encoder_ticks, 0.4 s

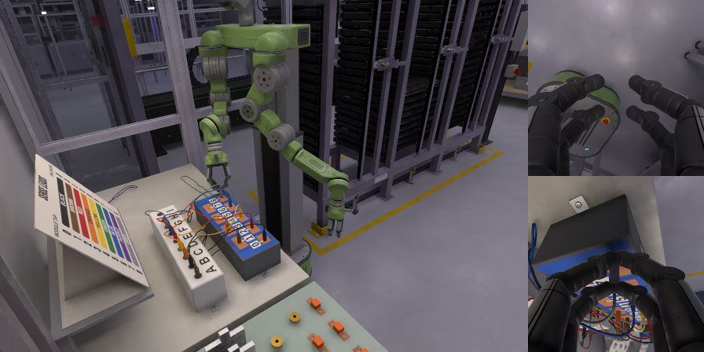R joints -50 -17 58 76 39 -109 -64, 378 189 941, 23 40 -89, -87 50 -1, 0, tips 19 -5 147, 18 5 147, -18 6 146, -18 -11 146. L joints 105 -34 71 29 158 78 -99, 2 489 670, 0 1 -100, 89 47 1, 24, tips 18 20 146, 18 -20 147, -18 -20 147, -18 20 147. Torso joints 741. Base. Camera 934 1129 1586, -56 -67 -49, -74 67 -6
1479,1851,2703,2913,2496,811,1315,0,19,-5,147,18,5,147,-18,6,146,-18,-11,146,3241,1656,2861,2383,3847,2935,919,24,18,20,146,18,-20,147,-18,-20,147,-18,20,147,741,0,0,2048

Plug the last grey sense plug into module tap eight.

1480,1858,2715,2895,2512,779,1333,0,19,-8,145,18,6,144,-18,7,144,-18,-8,145,3240,1654,2863,2384,3846,2937,919,23,18,20,146,18,-20,147,-18,-20,147,-18,19,147,740,0,0,2048
